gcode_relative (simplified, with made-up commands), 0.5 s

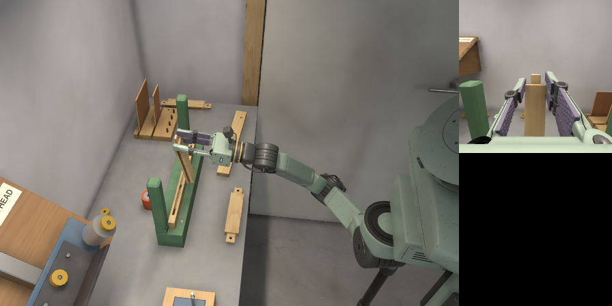R 801 -137 294, 98 11 13, 11 -99 1, 35. Base. Camera 503 620 1059, 14 -69 -71, -98 -22 1

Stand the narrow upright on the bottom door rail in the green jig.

G91 G1 X-1.0 Y-0.7 Z-4.5 A1.3 B-10.6 C-0.1 S21.1
